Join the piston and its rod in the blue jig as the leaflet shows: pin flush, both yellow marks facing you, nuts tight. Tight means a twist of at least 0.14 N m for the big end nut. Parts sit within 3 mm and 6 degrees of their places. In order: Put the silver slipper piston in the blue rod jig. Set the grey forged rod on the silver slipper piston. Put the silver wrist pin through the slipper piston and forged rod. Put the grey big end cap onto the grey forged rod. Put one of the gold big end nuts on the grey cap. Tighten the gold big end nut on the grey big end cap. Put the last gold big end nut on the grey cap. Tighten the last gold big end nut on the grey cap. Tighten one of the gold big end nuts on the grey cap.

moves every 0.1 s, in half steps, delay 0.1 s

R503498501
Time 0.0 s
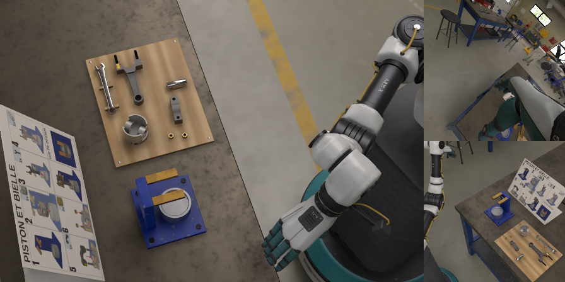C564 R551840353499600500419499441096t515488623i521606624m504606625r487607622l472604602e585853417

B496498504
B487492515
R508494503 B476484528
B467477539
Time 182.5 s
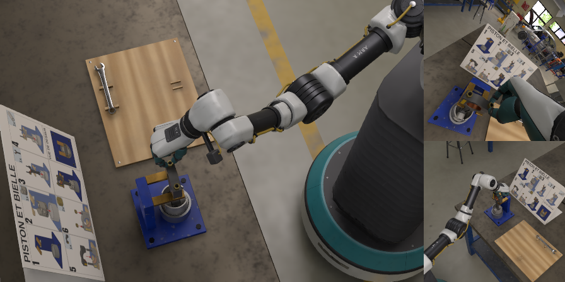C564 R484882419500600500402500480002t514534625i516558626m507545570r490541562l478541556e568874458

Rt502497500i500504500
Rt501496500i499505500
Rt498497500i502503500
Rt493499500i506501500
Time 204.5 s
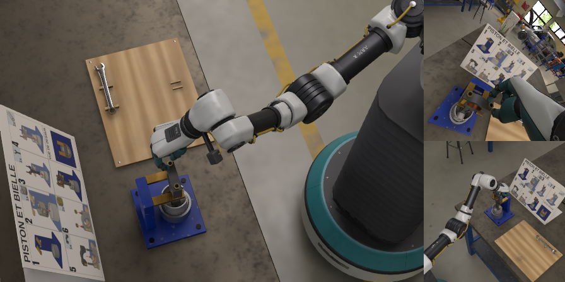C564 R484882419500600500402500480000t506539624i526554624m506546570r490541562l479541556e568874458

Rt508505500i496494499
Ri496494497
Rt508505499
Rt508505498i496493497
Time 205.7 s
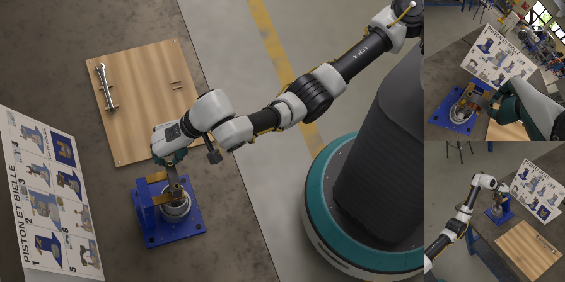C564 R484882419500600500402500480005t516532624i516559625m506546570r490541562l479541556e568874458

Rt496497500i504503500
Rt490501500i509499500
Rt488505500i511496500
Rt491507500i508494500
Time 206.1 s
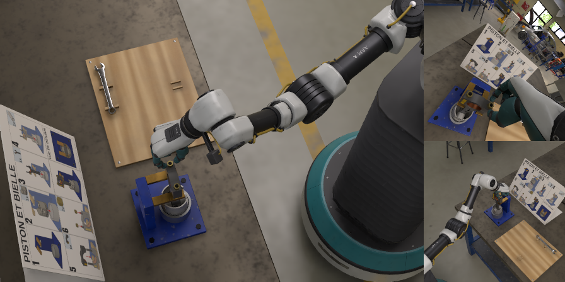C564 R484882419500600500402500480005t506532624i526560625m506546570r490541562l479541556e568874458

Rt498508499i502493499
Rt505509499i497491498
Rt508510499i495490497
Rt508505500i496493498
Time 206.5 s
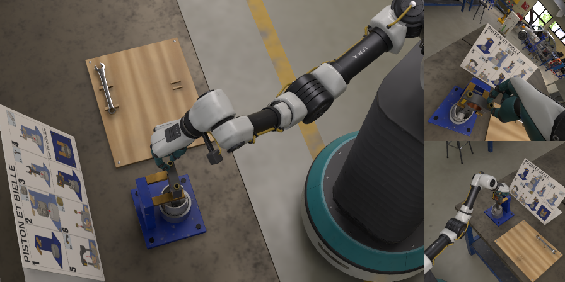C564 R484882419500600500402500480000t507539624i525554625m506546570r490541562l479541556e568874458

Ri496494498
Rt508505498
Rt508505498i496493497
Rt508506497i496493496
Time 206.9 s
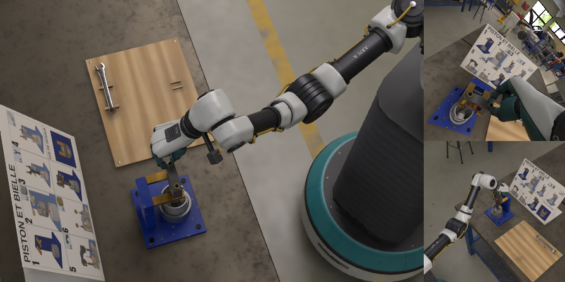C564 R484882419500600500402500480000t509537624i523556626m506546570r490541562l479541556e568874458

Rt509507497i496492496
Ri497492496
Rt508509497i498491497
hold
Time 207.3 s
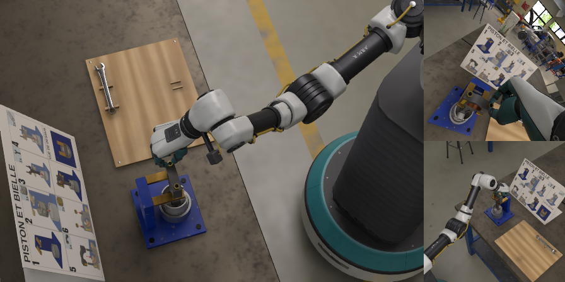C564 R484882419500600500402500480002t513535624i517557625m506546570r490541562l479541556e568874458

Rt503499500i498501500
Rt502496500i499504500
Rt501495500i499505500
Rt498497500i502503500
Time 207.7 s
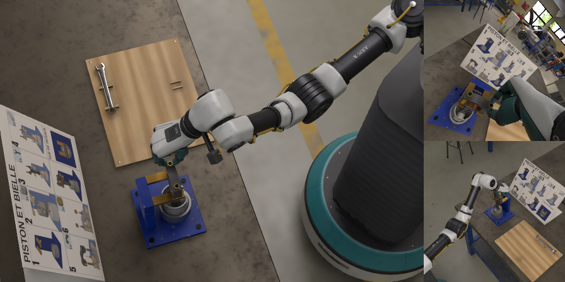C564 R484882419500600500402500480008t516531624i516561625m506546570r490541562l479541556e568874458

Rt492500500i507501500
Rt488504500i510497500
Rt489506500i510495500
Rt495507499i505493499
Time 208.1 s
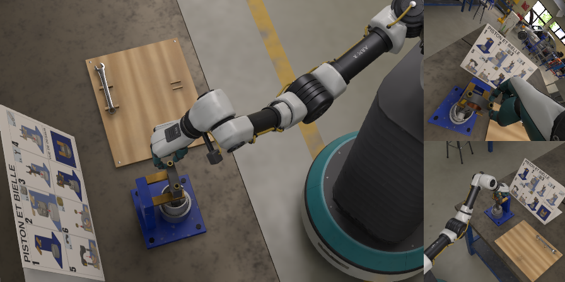C564 R484882419500600500402500480005t505533624i526560626m506546570r490541562l479541556e568874458

Rt503508499i499492498
Rt508510499i495490498
Rt509506500
hold
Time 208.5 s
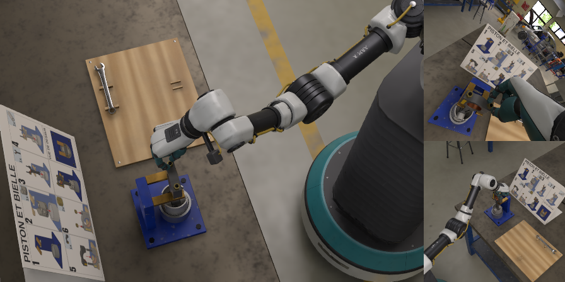C564 R484882419500600500402500480000t507539624i525554626m506546570r490541562l479541556e568874458

Rt508504499i497494497
Ri496494496
Rt508505498
Rt509506498i496493497
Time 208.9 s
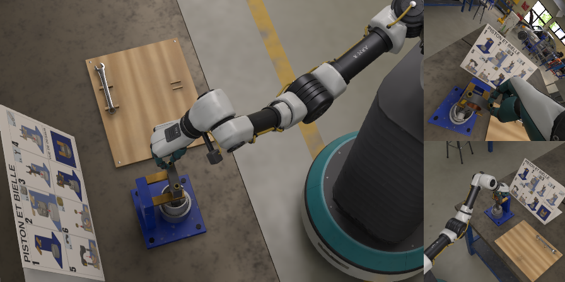C564 R484882419500600500402500480000t509537624i522556625m506546570r490541562l479541556e568873458

Rt509507497i496492497
hold
Rt508509497i498491497
Rt503499500i498500500
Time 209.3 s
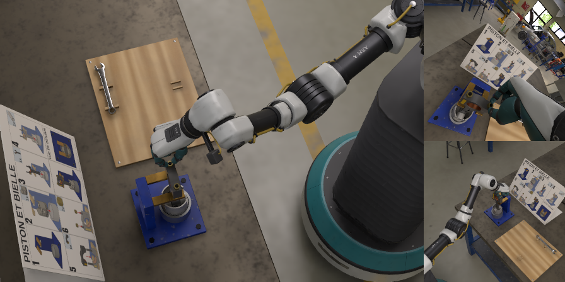C564 R484882419500600500402500480002t514535624i517558625m506546570r490541562l479541556e568874458

Rt503497500i499503500
Rt502495500i499505500
Rt500496500i501504500
Rt494498500i505502500
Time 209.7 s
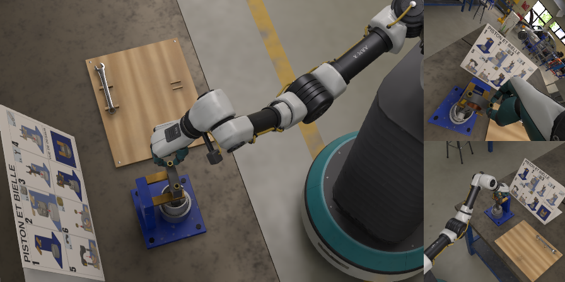C564 R484882419500600500402500480009t516530624i516562625m506546570r490541562l479541556e568874458

Rt489502500i509498500
Rt488506500i511495500
Rt492507500i507494500
Rt500508500i501492499
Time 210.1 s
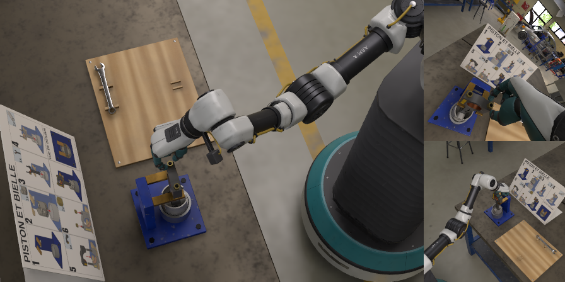C564 R484882419500600500402500480003t504534625i527558626m506546570r490541562l479541556e568874458

Rt506509499i496490498
Rt508510498i494490497
Rt508505499i496493498
Ri497494497
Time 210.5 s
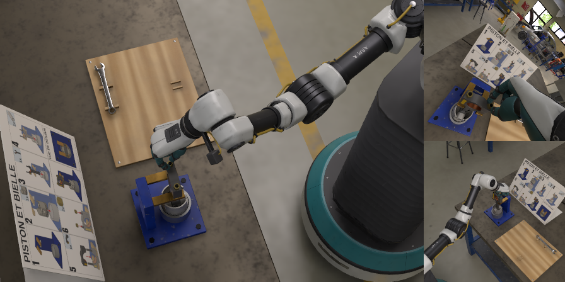C564 R484882419500600500402500480000t507539624i524554626m506546570r490541562l479541556e568874458

Rt508505499i497494497
Rt508505498i496494497
Rt509506498i496493497
Rt509507497i496492496
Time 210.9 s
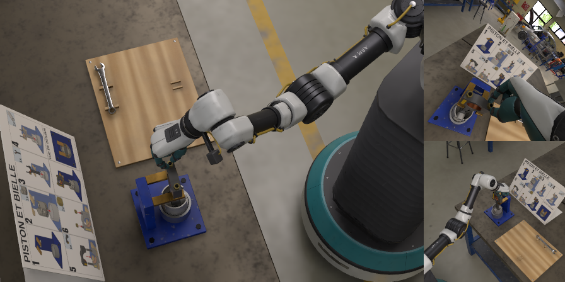C564 R484882419500600500402500480000t510536624i521556626m506546570r490541562l479541556e568874458

Ri497492496
Rt508509497
Ri499491497
Rt503499500i498501500
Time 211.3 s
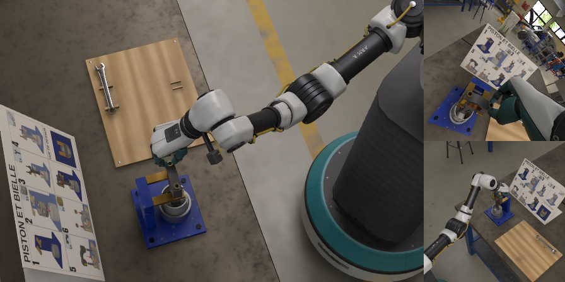C564 R484883419500600500402500480002t514534624i517558625m506546570r490541562l479541556e568874458

Rt502496500i498504500
Rt501495500i499504500
Rt497497500i503503500
Rt492500500i508500500
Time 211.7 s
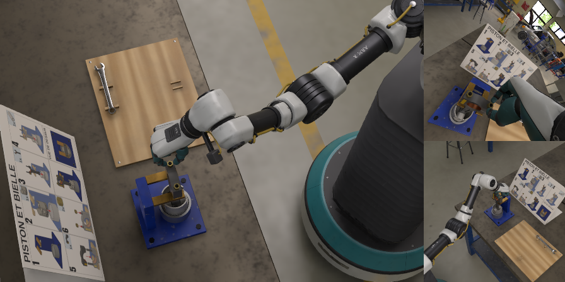C564 R484882419500600500402500480009t514530625i517562625m506546570r490541562l479541556e568874458

Rt488504500i511497500
Rt489506500i509495500
Rt496507499i503493499
Rt504509499i498491498
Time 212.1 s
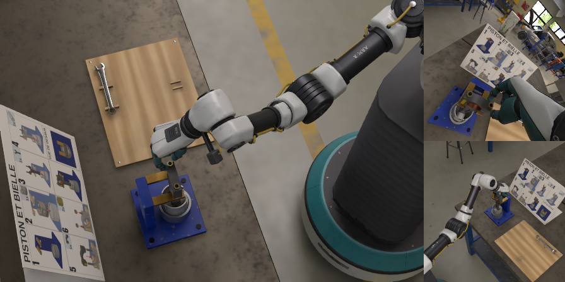C564 R484882419500600500402500480001t503535625i527557625m506546570r490541562l479541556e568874458

Rt508510498i495490497
Rt509506499i496493498
hold
Rt508504499i497494498
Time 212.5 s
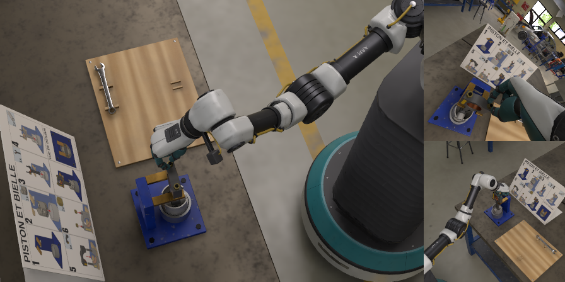C564 R484882419500600500402500480000t508539624i524555625m506546570r490541562l479541556e568874458

Ri496494497
Rt508505498
Rt509506498i496493497
Rt509507497i496492497
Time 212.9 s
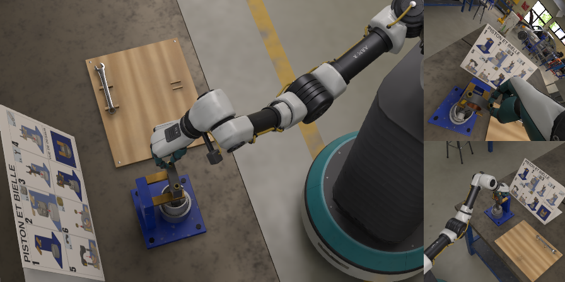C564 R484882419500600500402500480000t510536624i521556625m506546570r490541562l479541556e568873458

hold
Rt507509497
Rt503499500i499501500
Rt502496500i499504500
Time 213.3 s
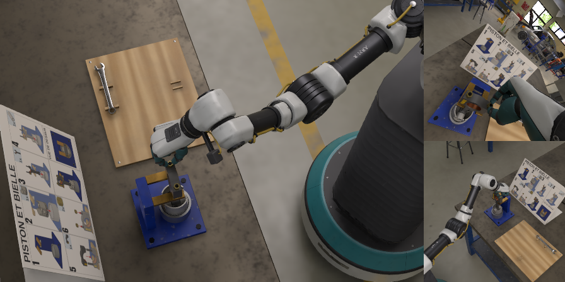C564 R484882419500600500402500480002t515535624i516558625m506546570r490541562l479541556e568873458

Rt502495500i499505500
Rt499496500i501503500
Rt493499500i505501500
Rt489503500i510497500
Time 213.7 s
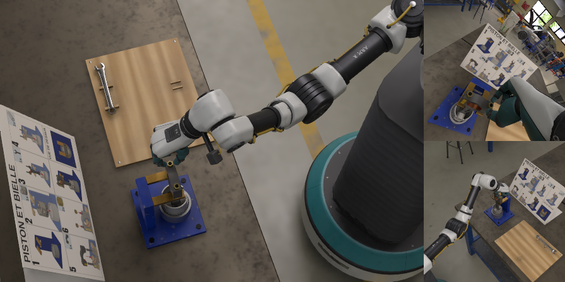C564 R484883419500600500402500480009t514530624i518562625m506546570r490541562l479541556e568874458

Rt488506500i510495500
Rt493507500i506494499
Rt501508500i500493499
Rt507509499i496490498
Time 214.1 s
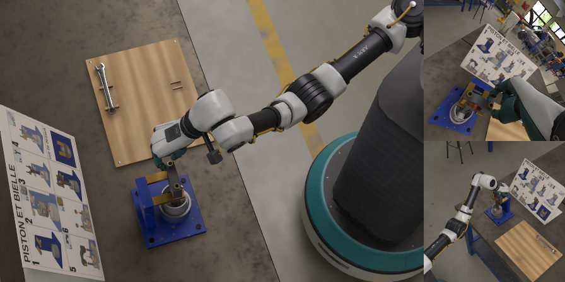C564 R484882419500600500402500480000t504537624i527555625m506546570r490541562l479541556e568874458

Rt509509498i495490497
Rt508505499i496493498
hold
Rt508504499i496494497
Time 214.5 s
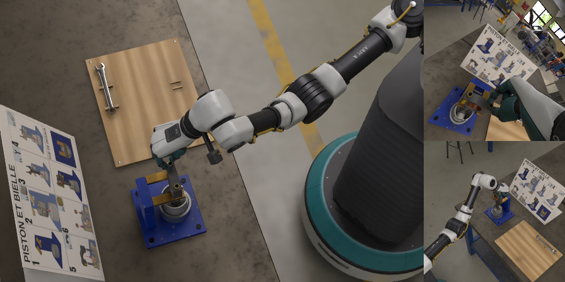C564 R484882419500600500402500480000t507539624i524555626m506546570r490541562l479541556e568874458

Rt508505498
Rt509506497i496493496
Rt509507497i496492496
hold
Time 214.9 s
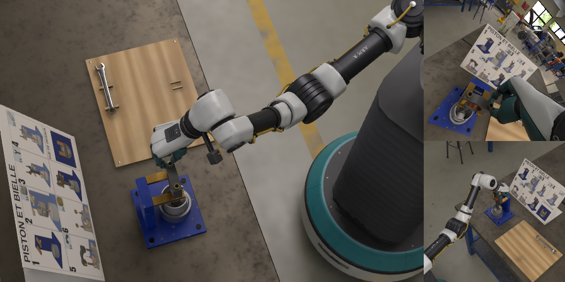C564 R484882419500600500402500480000t511536624i519557625m506546570r490541562l479541556e568874458

Rt508509497i498491497
hold
Rt503506498i500494498
Rt502499499i500500499
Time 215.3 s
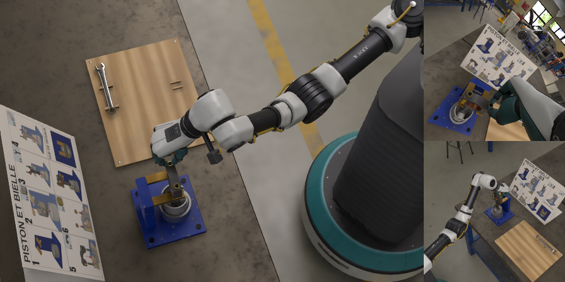C564 R484882419500600500402500480001t515535624i516558625m506546570r490541562l479541556e568874458

Rt501494500i499505500
hold
hold
hold
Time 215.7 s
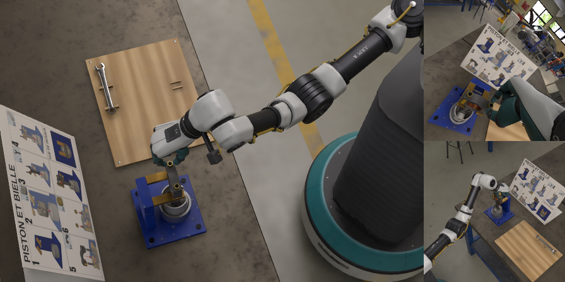C564 R484882419500600500402500480009t516530624i515562625m506546570r490541562l479541556e568874458

Rt499499501i501501500
Rt500501500i500501500
Rt500501500m500500501r500500501
Rt499501500m500500502r500500502l500498503
hold
Rt499504500i500495500m500498504r500500503l500499503
Ri500495500
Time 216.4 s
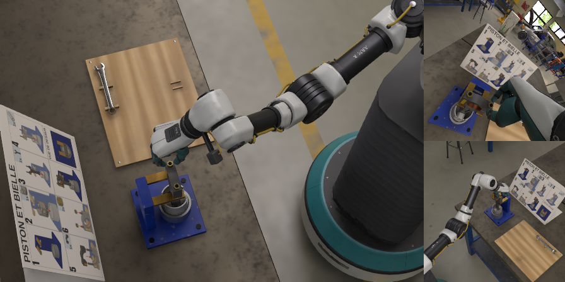C564 R484882419500600500402500480008t515531624i515563625m506545572r490540564l479539559e568874458

Rt500504500
Rt500504500i501495500
Rt500502499i500497499
Rt500506498i501493497m500500497r500500498l500500498
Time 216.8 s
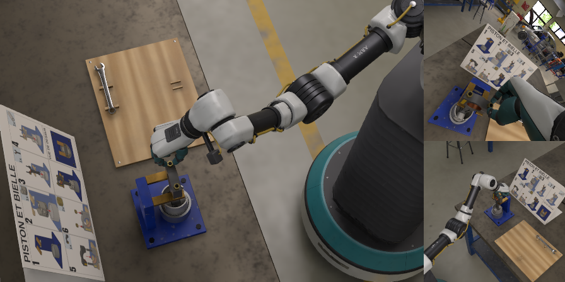C564 R484882419500600500402500480002t515534625i516559626m506543574r490541566l479539560e568874458

Rt500507497i501492496r500500497l501500497
Rt501508498i502491497m500500497
Ri501492498m500500497r500500497l501501497
Rm500500497r500500497
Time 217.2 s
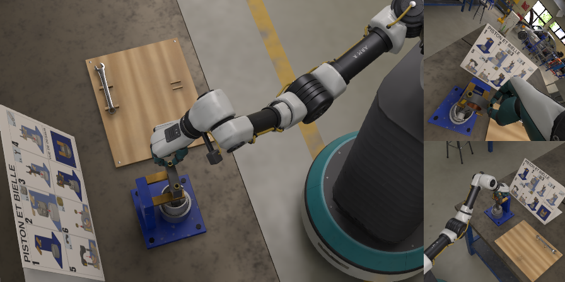C564 R484882419500600500402500480002t515534624i516558625m506544572r490540563l479539557e568874458

Rm500500497l500500498
Rm500500497r500500497l500500498
hold
Rm500500497r500501497l500501498
hold
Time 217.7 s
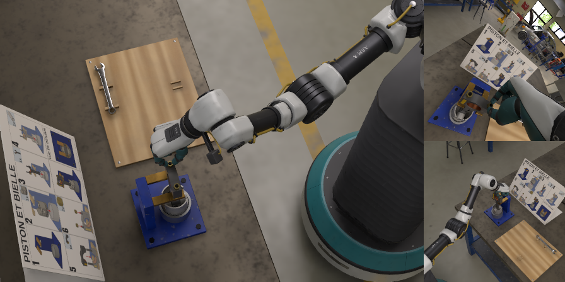C564 R484882419500600500402500480002t515534624i516558625m507544566r490541558l478541553e568874458

Rm500500497r500501498l500501498
hold
hold
Rm500501498r499501499l500501499
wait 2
Rt501505498i501495498m500499502r500499501l500499501
Rt500496500i500504500m500499503r501499502l500499502
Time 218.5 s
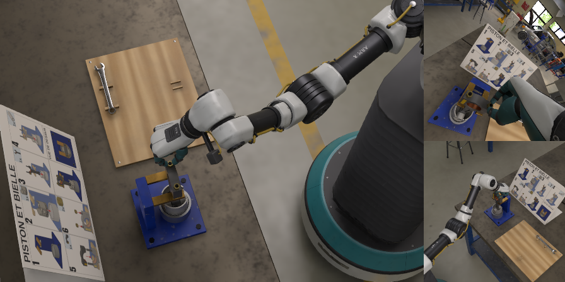C564 R484882419500600500402500480002t515534624i516558625m507544564r490541557l478542552e568874458

Rt499495500i501505500m500499504r501499503
Rt495497500i504503500m500500503r500500503l501500502
Rt491501500i508499500l501500502
Rt489505500i510496500m500500502r500500502
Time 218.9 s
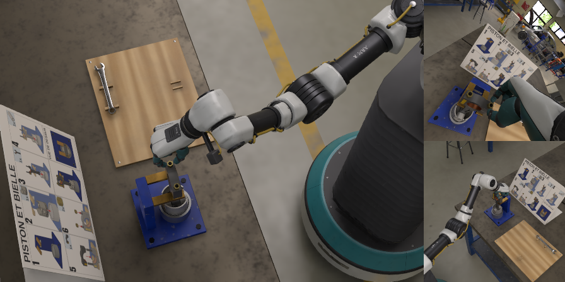C564 R484882419500600500402500480006t509531624i522561625m507544567r490541560l478541554e568874458

Rt492506500i507494500
Rt498507500i502493500m500500502r500499502l500499501
Rt505509499i497491498
Rt508510499i495490497r500500501
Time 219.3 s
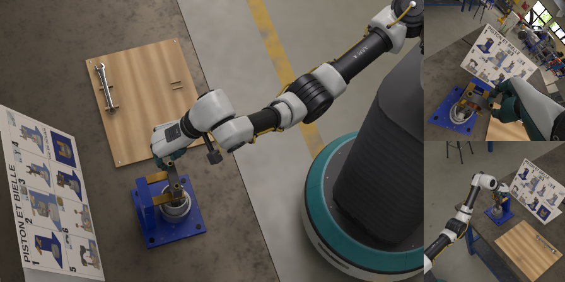C564 R484882419500600500402500480000t506539624i526554625m507544569r490540562l478540555e568874458

Rt509505500i496493498l500500501
Rt508504499m500500501
Rt508504499i496494498
Rt508505498i496493497r500500501
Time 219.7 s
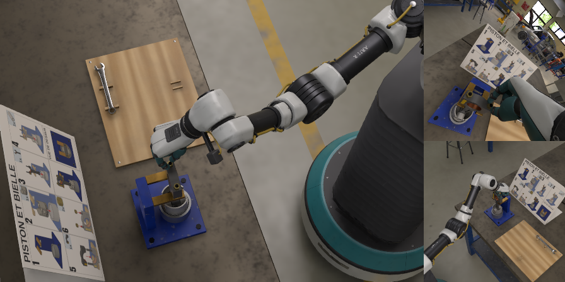C564 R484882419500600500402500479000t508538624i523555626m507544570r490541562l478540556e568874458

Rt509505498i496493496
Rt509507497i496492496
Rt510507497
hold
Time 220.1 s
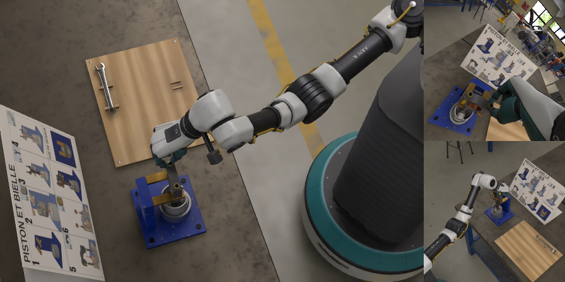C564 R484882419500600500402500479000t511536623i518557626m507544570r490541563l478540556e568873458

Ri499491497
Rt504496501i499502500
Rt501491501i498509501
Rt501491501i499510501
